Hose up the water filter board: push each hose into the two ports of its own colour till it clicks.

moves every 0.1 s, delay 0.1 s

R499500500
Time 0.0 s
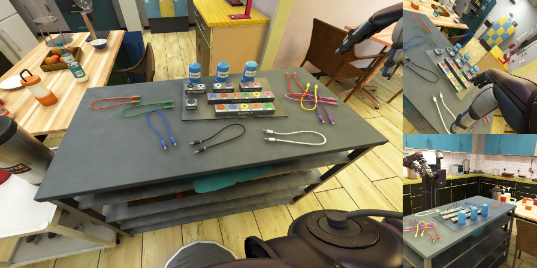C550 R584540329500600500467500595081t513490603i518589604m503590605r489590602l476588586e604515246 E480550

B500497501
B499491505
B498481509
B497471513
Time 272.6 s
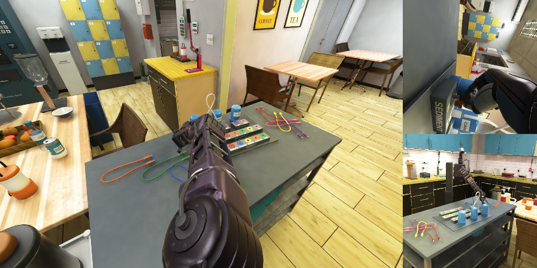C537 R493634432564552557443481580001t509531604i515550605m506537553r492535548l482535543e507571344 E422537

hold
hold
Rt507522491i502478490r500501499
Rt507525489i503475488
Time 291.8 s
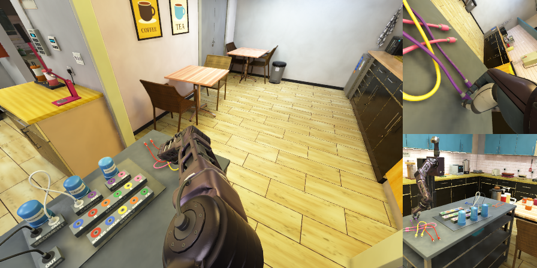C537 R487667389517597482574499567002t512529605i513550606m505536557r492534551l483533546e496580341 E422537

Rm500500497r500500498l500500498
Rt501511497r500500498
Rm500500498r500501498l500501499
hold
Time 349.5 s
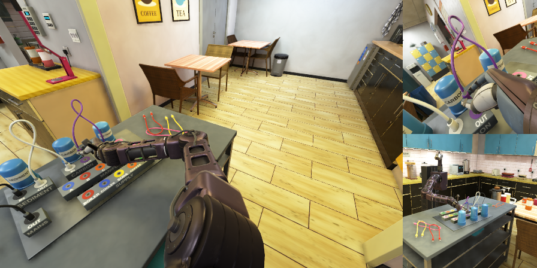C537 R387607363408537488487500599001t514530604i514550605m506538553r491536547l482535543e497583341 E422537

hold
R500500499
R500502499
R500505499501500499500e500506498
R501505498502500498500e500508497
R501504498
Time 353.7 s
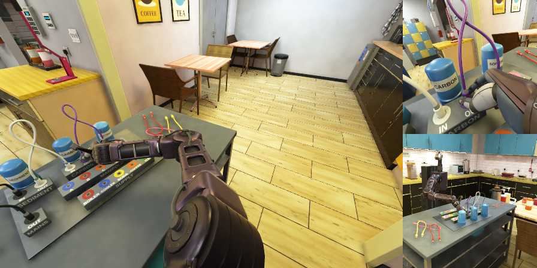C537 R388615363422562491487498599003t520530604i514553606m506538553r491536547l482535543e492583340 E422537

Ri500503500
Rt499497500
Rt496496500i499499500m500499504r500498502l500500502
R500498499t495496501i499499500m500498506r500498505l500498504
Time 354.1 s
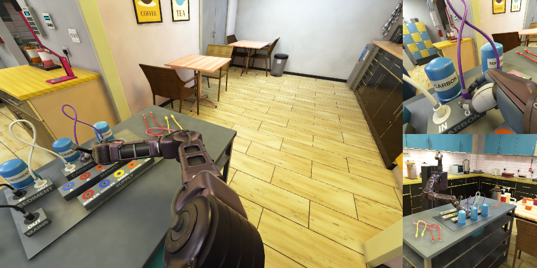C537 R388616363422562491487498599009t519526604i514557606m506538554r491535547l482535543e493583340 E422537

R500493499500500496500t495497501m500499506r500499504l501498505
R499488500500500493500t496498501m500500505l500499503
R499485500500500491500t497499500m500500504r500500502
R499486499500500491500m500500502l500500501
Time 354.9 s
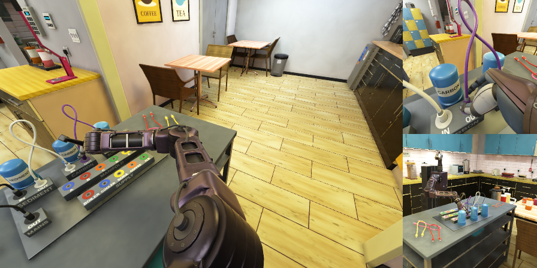C537 R388610363431572491487500599011t513522605i513556606m506536562r491534554l482534549e489579341 E422537

hold
Rt500505500i500494500
Rt500505500i501494500
Rt500505500i500499500
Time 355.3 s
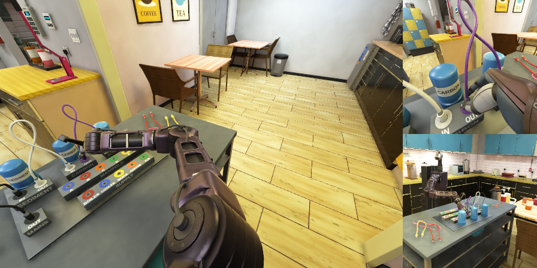C537 R388610363431572491487500599003t513528605i513550606m506536563r491534555l482533550e489579341 E422537

Rt500505500
Rt500505500
Rt500505498i501492498
Rt501511495i503485495m500500498r500500498l500500498
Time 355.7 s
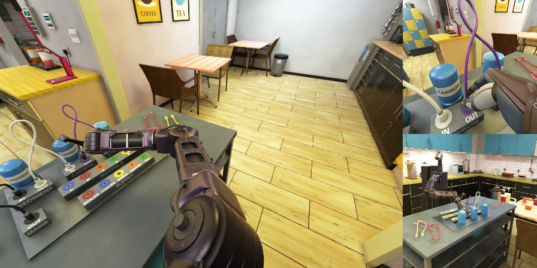C537 R388610363431572491487500599000t513532605i513551606m506536563r491534555l482533550e489579341 E422537

Rt501512495i503483494m500500497
Rt501513495r500500497l501500498
R501502498m500500497l501500498
R501505497t500510497i501488496m500500497r500500498
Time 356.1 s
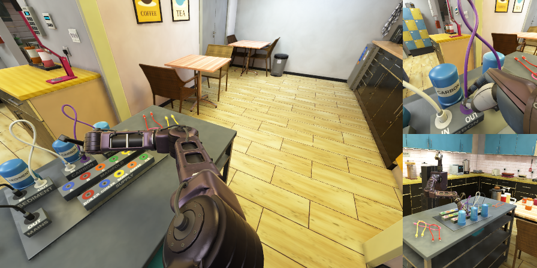C537 R388610363431572491487500599000t513531604i514548606m506536560r491534553l482533548e489579341 E422537

R501507497t501511496i502487495r500500498l500500498e500498501
R500510497t501513495i502485494m500500497r500500498l500500498
R500512498t501515494i503482493r500500498
R500514497t500517493i502480491m500500497r500501498l500501498
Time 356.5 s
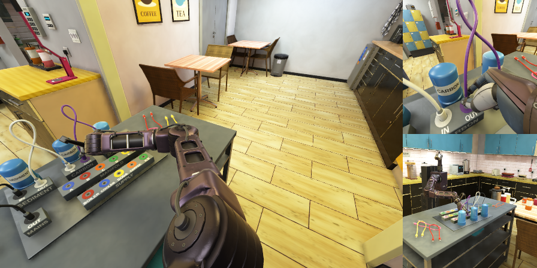C537 R388610363430571492487499599000t514532604i514548606m506537556r492533551l482533546e489578341 E422537

R500514497t501519492i504478490r500501498
Rt501521491i505476489m500500498l500501498
Rm500501498r500501498
Rl500501499
Rr500501499
R499511497499500498500
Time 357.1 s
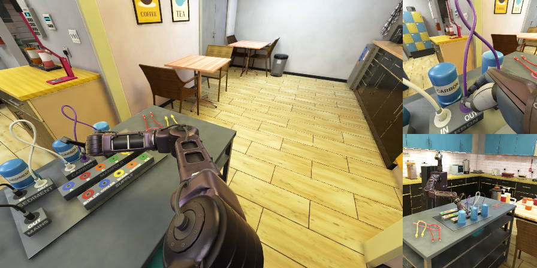C537 R388610363430571492487499599000t516532604i514548606m506537553r492535547l482534543e489578342 E422537

R500505498499500499500
R500500498500500500500t500520491i504477489r500501500
R500500498t499512495i502486494m500500502r500500501l500500501
Rt498498499i500500498m500499506r500499505l501499504
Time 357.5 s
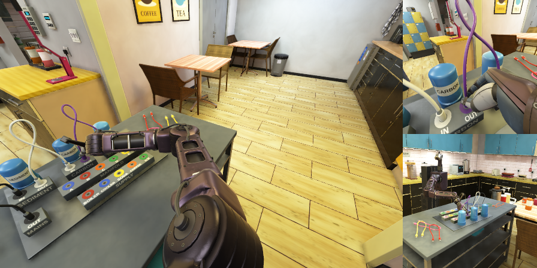C537 R389610363429570492488498599000t515532604i513548606m506538553r492536547l482535543e490578341 E422537

Rt498491500i500508499l500499504
Rt498490501i499508500m499499507l501498505
R501500499t498491501i499508500
Rt499496500r500500502
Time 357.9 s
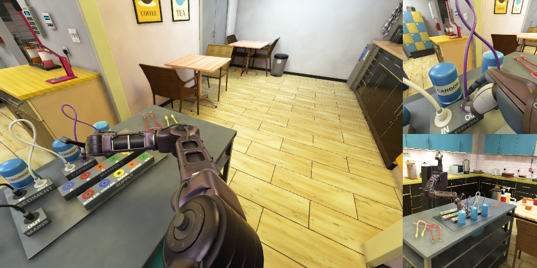C537 R389610363430571492487499599010t513523605i513556605m505536561r492534552l482533549e490578341 E422537

Rt500499500i500501500m500500502l500500501
Rr500500502
R498498499499500499500i500499500r500500502
R497497500499500498500t500506500i500496500l500500501
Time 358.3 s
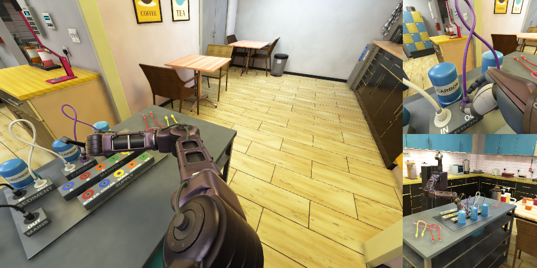C537 R389610363430571492488499599012t512522605i513557605m505536562r492534554l482532550e490578341 E422537

R498498499
Ri500496500
Rt500505500i500496500
Rt500504500i500496500
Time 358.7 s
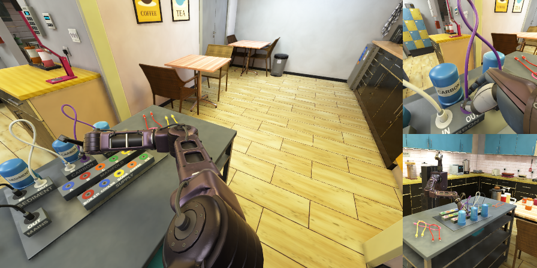C537 R388610363431572491488500599004t513528605i513553605m505536563r492534555l482532550e489578341 E422537

Rt500504500i500496500
Rt500505500i501495500
Rt500500499i501495500
Rt501506498i501495498m500500499l500500499
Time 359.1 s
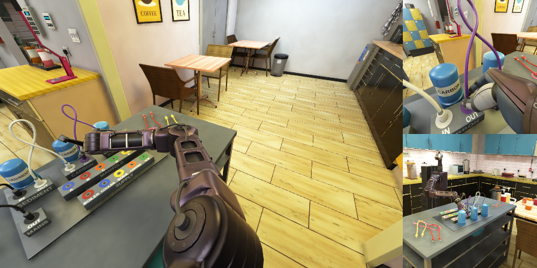C537 R388610363431572491488500599000t513531605i513550606m505536563r492534555l482532550e489578341 E422537

Rt501513496i502488496m500500497r500500497l501500498
R500500499t501516495i502486494
R501503498m500500497l501501498
R501506498m500500497r500500498l501500498
R501509498t502516494i503485494r500500498
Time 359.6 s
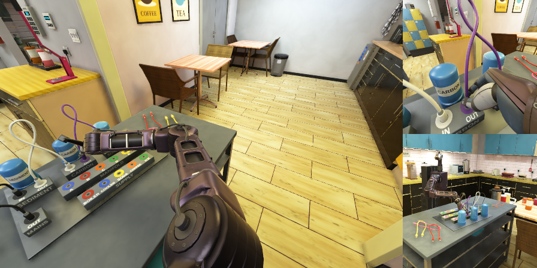C537 R388610363431572491488500599000t513532605i513548605m505536560r492534553l483533548e489578341 E422537

R501512497t501518493i503482493m500500497r500500498l500500498
R501515497t501520491i503480491r500500498l500500498
R500515497t500522490i501478490m500500497r500500498
R500514497i499477489r500500498l500500498
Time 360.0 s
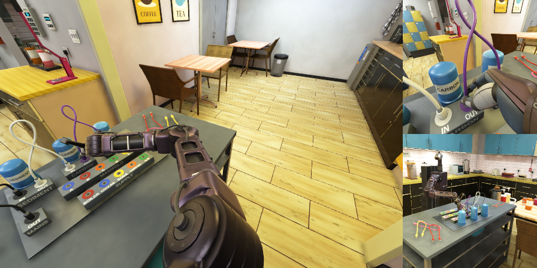C537 R388611363430571492488499599000t517534604i519549606m505536556r492534551l483533546e489579341 E422537

R499514496m500500498r500500498
R498515497m500501498l500501499
R498515498
R498515499
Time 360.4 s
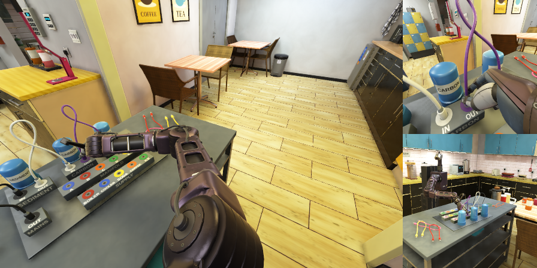C537 R388611363429570492488498599000t515535604i516550606m505537554r492534548l482533544e489579341 E422537

R500515500r499501499l500501499
R501515499
R503514498
R501514497
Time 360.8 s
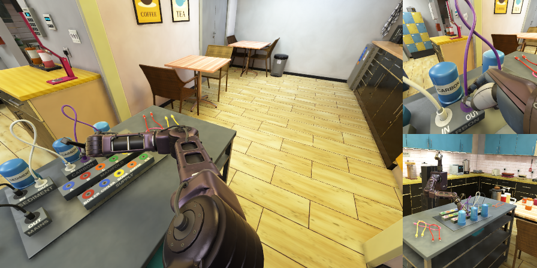C537 R388611363429570492488499599000t516534604i515550606m505537553r491535548l482534543e489579342 E422537

R500514497r500501499l500501500
hold
hold
R500507498
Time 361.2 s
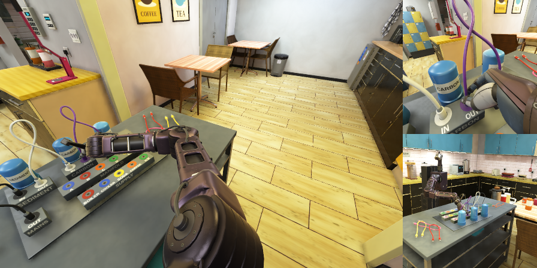C537 R388612363430570492488499599000t516534604i515550606m505537553r491536547l482535543e489579341 E422537

R500503498
R500499498
R501496498
R501496498
